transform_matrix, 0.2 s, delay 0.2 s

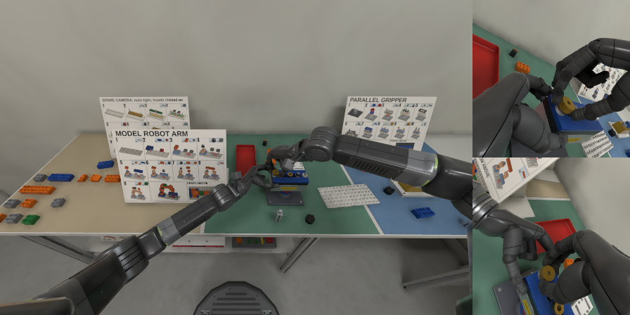R 476 -147 990, 0 -1 -100, 79 62 -1, 22, tips 15 27 125, 24 62 126, 6 65 125, -10 40 66, -21 39 59. L 477 -148 953, -1 -98 -21, -100 1 0, 53, tips 15 -12 125, 24 -80 125, 6 -80 125, -10 -43 56, -22 -42 51. Base. Head 0 45. Camera 74 -2 1469, 71 0 -71, 0 -100 0
right matrix: -0.615 0.788 -0.004 0.476 0.788 0.615 -0.010 -0.147 -0.005 -0.009 -1.000 0.990; gripper: 0.022; thumb: 0.015 0.027 0.125; index: 0.024 0.062 0.126; middle: 0.006 0.065 0.125; ring: -0.010 0.040 0.066; little: -0.021 0.039 0.059
left matrix: -0.001 -1.000 -0.005 0.477 -0.214 0.005 -0.977 -0.148 0.977 0.000 -0.214 0.953; gripper: 0.053; thumb: 0.015 -0.012 0.125; index: 0.024 -0.080 0.125; middle: 0.006 -0.080 0.125; ring: -0.010 -0.043 0.056; little: -0.022 -0.042 0.051
base: 0.000 0.000 0.000
head: 0.001 0.784

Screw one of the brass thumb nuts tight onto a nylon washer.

right matrix: -0.522 0.853 0.001 0.477 0.853 0.522 -0.005 -0.147 -0.005 -0.002 -1.000 0.990; gripper: 0.003; thumb: 0.016 0.041 0.120; index: 0.023 0.057 0.124; middle: 0.006 0.059 0.123; ring: -0.010 0.040 0.063; little: -0.021 0.039 0.056
left matrix: -0.001 -1.000 -0.005 0.477 -0.213 0.005 -0.977 -0.148 0.977 0.000 -0.213 0.953; gripper: 0.038; thumb: 0.016 -0.027 0.123; index: 0.023 -0.071 0.124; middle: 0.006 -0.074 0.124; ring: -0.010 -0.042 0.056; little: -0.021 -0.042 0.051
base: 0.000 0.000 -0.001
head: 0.000 0.784
